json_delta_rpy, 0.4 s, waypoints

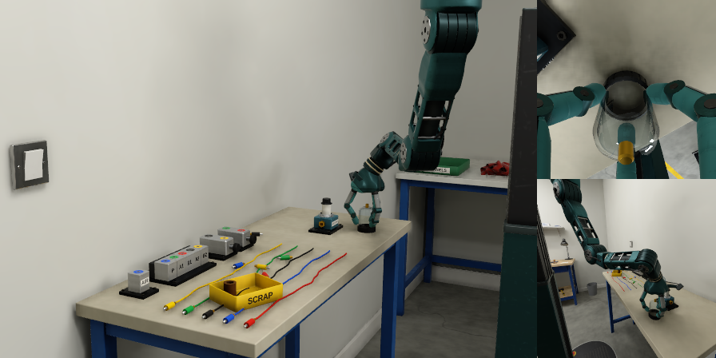R 336 -370 32, -1 0 -100, -97 -25 1, 44, tips 0 -31 151, 26 15 151, -26 15 151. Base. Camera -99 1541 519, 36 -91 -18, -93 -37 0

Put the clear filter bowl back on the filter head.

{"arm": {"position": {"x": -0.1, "y": 0.3, "z": 45.7}, "rotation": {"roll": 0.0, "pitch": 0.0, "yaw": 6.8}, "grip": 0.19, "thumb": {"thumb_x": 0.0, "thumb_y": 16.0, "thumb_z": -6.1}, "index": {"index_x": -22.0, "index_y": -12.4, "index_z": -10.3}, "middle": {"middle_x": 21.2, "middle_y": -12.5, "middle_z": -10.3}}, "base": {"forward": -0.5, "left": 0.0, "turn_left": 0.0}}
